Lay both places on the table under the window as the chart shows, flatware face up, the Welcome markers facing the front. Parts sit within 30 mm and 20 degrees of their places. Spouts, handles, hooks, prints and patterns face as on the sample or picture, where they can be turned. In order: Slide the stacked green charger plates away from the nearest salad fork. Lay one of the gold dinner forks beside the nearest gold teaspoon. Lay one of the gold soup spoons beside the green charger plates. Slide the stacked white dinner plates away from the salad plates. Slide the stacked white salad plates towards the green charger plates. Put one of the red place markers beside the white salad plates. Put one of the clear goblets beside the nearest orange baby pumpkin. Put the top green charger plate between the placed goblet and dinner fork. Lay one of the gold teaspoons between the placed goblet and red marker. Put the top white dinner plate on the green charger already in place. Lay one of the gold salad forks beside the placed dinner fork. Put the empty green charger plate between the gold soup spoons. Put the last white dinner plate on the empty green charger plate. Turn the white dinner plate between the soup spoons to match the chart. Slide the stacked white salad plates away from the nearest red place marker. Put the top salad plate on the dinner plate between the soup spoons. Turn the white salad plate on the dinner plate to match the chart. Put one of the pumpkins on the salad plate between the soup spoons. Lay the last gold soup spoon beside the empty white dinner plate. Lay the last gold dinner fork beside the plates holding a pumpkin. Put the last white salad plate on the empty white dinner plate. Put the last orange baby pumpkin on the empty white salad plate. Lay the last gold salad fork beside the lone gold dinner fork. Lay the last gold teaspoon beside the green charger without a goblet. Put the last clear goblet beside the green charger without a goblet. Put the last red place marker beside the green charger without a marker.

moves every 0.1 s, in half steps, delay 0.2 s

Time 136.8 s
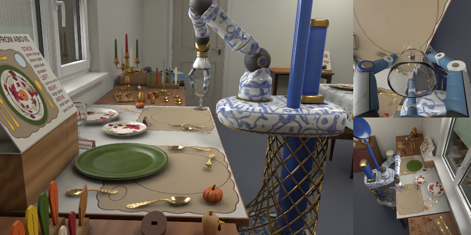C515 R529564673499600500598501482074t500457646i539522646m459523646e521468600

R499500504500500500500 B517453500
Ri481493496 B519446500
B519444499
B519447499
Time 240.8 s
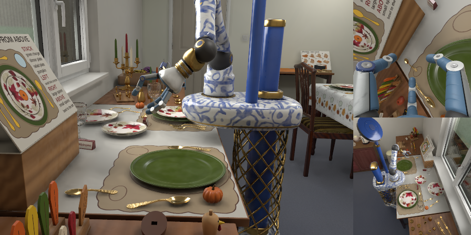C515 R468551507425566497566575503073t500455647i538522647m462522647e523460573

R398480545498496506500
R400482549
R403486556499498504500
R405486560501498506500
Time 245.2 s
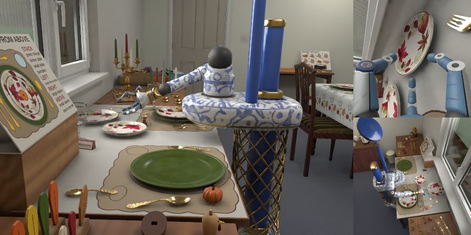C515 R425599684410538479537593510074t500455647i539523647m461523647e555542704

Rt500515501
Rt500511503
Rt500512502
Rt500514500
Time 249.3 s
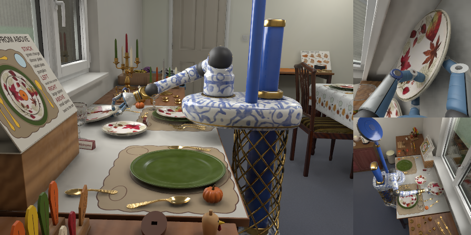C515 R407597680409534478533594509071t500521623i540537646m460538646e540547703

R516474504494500523500
R523472506494500525500
R539466508494500523500e554532487
R553458511494500518500t500513482i499483501e560500496
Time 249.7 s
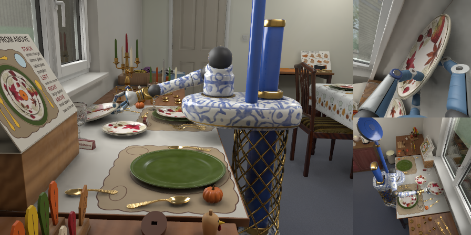C515 R410592681405521478520598506072t500518626i541539646m460540646e548555700

R564452517496500512500e565476502
R564456517499500509500e562468503
R554462514e554474500
R540470509498498506500e540478499
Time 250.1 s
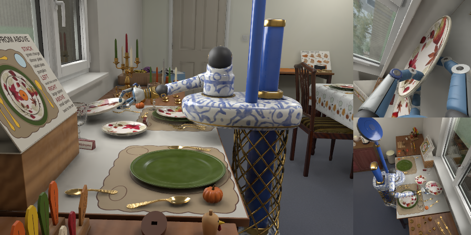C515 R421584683404515477514599504073t500519626i541539646m460541646e561551701

R524482505e521490498
R509492501e507502497
Re500508497
hold
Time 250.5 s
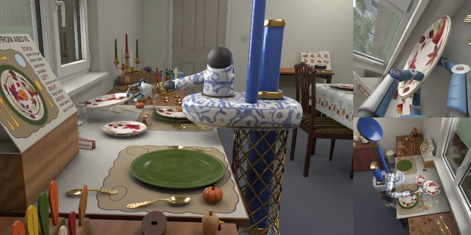C515 R428579685404513477513599504073t500519625i541539646m460541645e566547701

R501496498498500506500
hold
R500496500498500506500
R500498500
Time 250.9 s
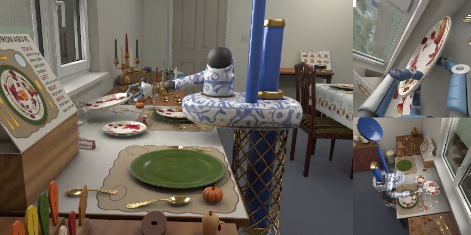C515 R428579685404513477512599504072t500518627i541540646m460541645e566547700

hold
hold
hold
R501474496498498506500
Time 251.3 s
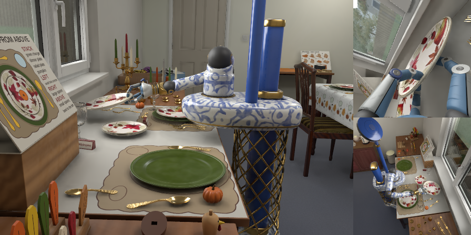C515 R428579685403512477511599504073t500518626i541540646m460541645e566548700

R499450487498496506500
R498426472499490504500
R497412456499486504500
R499408440499480504500
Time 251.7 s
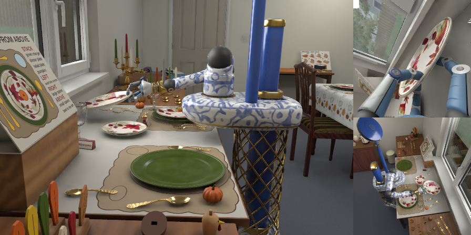C515 R427573683404511475511599504074t500518627i541541646m460542645e566542702

R500412428499474504500
R499422416496470505500
R501432410496470505500
R505442405499468504500
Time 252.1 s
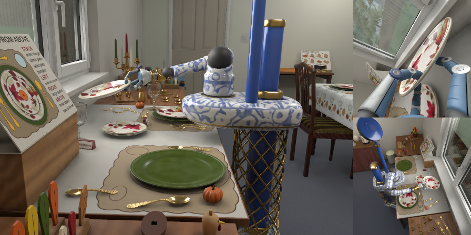C515 R427555670409512461510599506073t500517627i541540646m460541645e561523705

R507448401499466504500
R509456398499464504500
R513464396496464505500
R517472394496464505500
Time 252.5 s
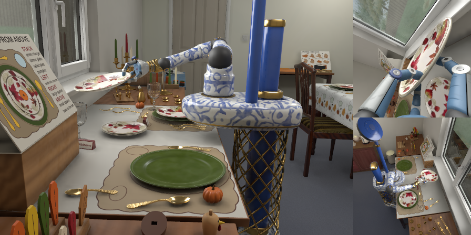C515 R428544649420511441508599508073t500518627i541540646m459542645e552509704

R520480394498462503500e435458488
R523486393498462503500e428456483
R526492393498462503500e432474485
R529498395498464503500e431498487
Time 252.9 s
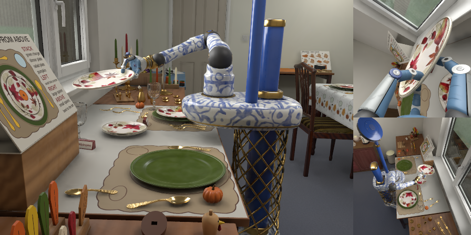C515 R432539626439511422505599510073t500518626i541540646m459542645e539500701

R532502395496464502500e431504487
R536508395496462502500e426506483
R538514396497462500500e418498473
R540518400497462500500e416500469
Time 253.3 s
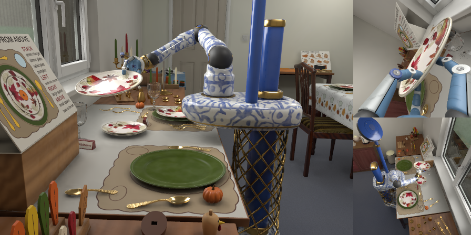C515 R438540603461511409502599511073t500517627i541540646m459542645e524498698

R541522402497464500500e416512466
R543524403496464502500e415520464
R546528405498464503500e411512448
R548534406497462500500e412514444
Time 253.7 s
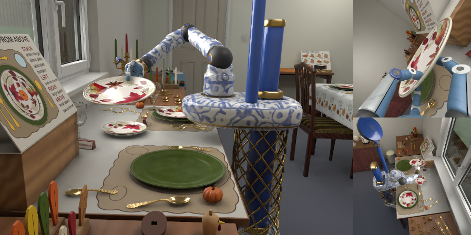C515 R447544581486511402500599512074t500518627i541540646m459542645e506498690

R551538409498462499500e414528441
R552540411497464500500e414528428
R552542414497464500500e418522419
R554546415498464499500
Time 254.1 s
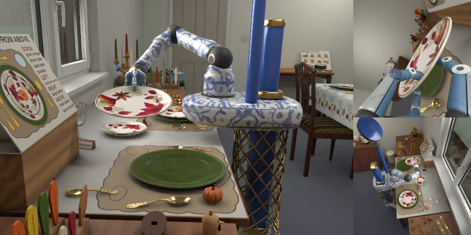C515 R460553559517512402495599511073t500517627i541541646m459542645e488501677

R556550419498464499500e427534406
R557552421497466500500e433534395
R558554423497466500500
R556560429498466499500e450542388
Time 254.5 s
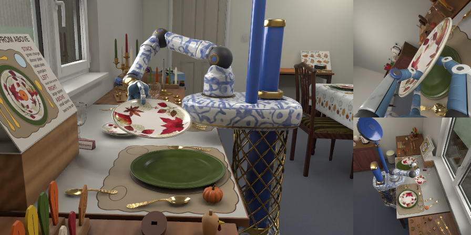C515 R470562544539512409493599510073t500518627i541540646m459542645e473506657

R552564439500470500500e461544390
R538570454502478501500
R524572473502488501500e484544437
R510566490505496504500e491524451
